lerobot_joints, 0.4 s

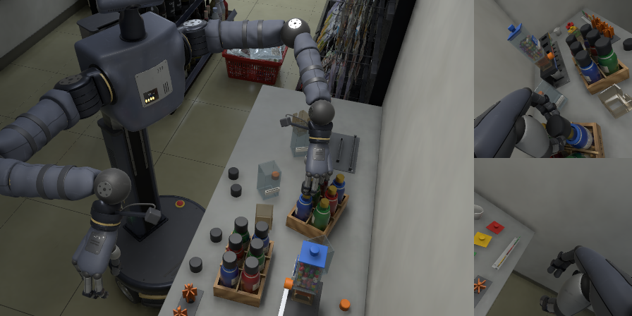R joints 104 72 -97 105 59 -101 97, 510 -475 1091, 0 0 -100, 35 -94 0, 38, tips 15 20 125, 23 74 125, 6 74 125, -10 40 66, -22 39 60. L joints 102 37 -116 82 114 -36 -18, 630 136 991, 1 0 -100, -61 79 0, 32, tips 16 -23 124, 24 -69 126, 7 -69 125, -10 -43 56, -22 -42 51. Torso joints 728. Base. Camera 1015 -645 1927, -47 54 -70, 75 67 2
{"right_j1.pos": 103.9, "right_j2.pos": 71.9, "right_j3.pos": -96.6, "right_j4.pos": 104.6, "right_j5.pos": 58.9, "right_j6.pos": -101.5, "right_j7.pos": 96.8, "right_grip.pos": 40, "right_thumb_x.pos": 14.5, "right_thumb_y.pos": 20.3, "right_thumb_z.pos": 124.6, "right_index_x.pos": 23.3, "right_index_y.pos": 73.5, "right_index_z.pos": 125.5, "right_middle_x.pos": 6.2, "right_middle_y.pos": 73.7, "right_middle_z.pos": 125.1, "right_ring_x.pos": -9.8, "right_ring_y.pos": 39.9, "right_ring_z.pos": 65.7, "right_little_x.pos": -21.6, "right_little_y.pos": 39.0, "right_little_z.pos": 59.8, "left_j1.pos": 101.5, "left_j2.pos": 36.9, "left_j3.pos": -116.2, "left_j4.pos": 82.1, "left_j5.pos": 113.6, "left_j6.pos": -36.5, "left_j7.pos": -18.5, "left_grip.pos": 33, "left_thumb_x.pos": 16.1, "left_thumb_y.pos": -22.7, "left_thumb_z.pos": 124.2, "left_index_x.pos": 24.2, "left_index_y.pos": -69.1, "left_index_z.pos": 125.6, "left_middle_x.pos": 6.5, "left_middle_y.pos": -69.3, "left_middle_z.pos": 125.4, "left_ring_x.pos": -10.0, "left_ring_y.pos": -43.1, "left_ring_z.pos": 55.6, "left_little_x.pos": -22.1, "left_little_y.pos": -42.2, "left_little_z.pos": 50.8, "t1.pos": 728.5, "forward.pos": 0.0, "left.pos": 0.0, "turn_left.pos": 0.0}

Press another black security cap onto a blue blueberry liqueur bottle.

{"right_j1.pos": 103.9, "right_j2.pos": 71.9, "right_j3.pos": -96.6, "right_j4.pos": 104.6, "right_j5.pos": 58.9, "right_j6.pos": -101.5, "right_j7.pos": 96.8, "right_grip.pos": 39, "right_thumb_x.pos": 14.6, "right_thumb_y.pos": 20.4, "right_thumb_z.pos": 124.6, "right_index_x.pos": 23.3, "right_index_y.pos": 73.6, "right_index_z.pos": 125.5, "right_middle_x.pos": 6.2, "right_middle_y.pos": 73.8, "right_middle_z.pos": 125.1, "right_ring_x.pos": -9.8, "right_ring_y.pos": 39.8, "right_ring_z.pos": 65.6, "right_little_x.pos": -21.4, "right_little_y.pos": 39.0, "right_little_z.pos": 59.9, "left_j1.pos": 98.6, "left_j2.pos": 36.8, "left_j3.pos": -115.8, "left_j4.pos": 81.0, "left_j5.pos": 113.0, "left_j6.pos": -35.3, "left_j7.pos": -19.6, "left_grip.pos": 18, "left_thumb_x.pos": 18.1, "left_thumb_y.pos": -40.6, "left_thumb_z.pos": 120.1, "left_index_x.pos": 22.8, "left_index_y.pos": -59.6, "left_index_z.pos": 123.5, "left_middle_x.pos": 6.1, "left_middle_y.pos": -60.7, "left_middle_z.pos": 122.4, "left_ring_x.pos": -10.1, "left_ring_y.pos": -43.2, "left_ring_z.pos": 55.5, "left_little_x.pos": -21.7, "left_little_y.pos": -42.3, "left_little_z.pos": 50.8, "t1.pos": 728.5, "forward.pos": 0.0, "left.pos": 0.0, "turn_left.pos": 0.0}
